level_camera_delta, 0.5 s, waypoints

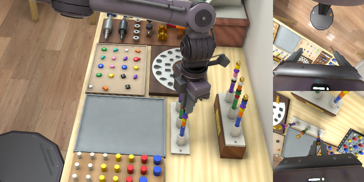R 157 754 728, -1 100 0, 43 0 -90, 12. L -277 509 1105, 0 100 0, -42 0 91, 110. Base. Camera 922, 1 69 72, 100 -2 0

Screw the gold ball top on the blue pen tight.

R500500499499624500495 L500500500 B500500500
